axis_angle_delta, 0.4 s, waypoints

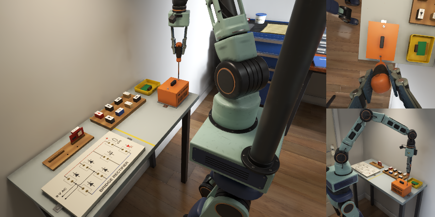R 424 -365 267, 1 -1 -100, 93 37 1, 32. Base. Camera -75 551 655, 45 -67 -59, -85 -53 -4

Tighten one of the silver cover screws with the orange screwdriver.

position: -0.1 0.0 -0.6; rotation: 0.45 0.09 -0.89 0.1; gripper: 2.2
base: 0.0 0.0 0.0
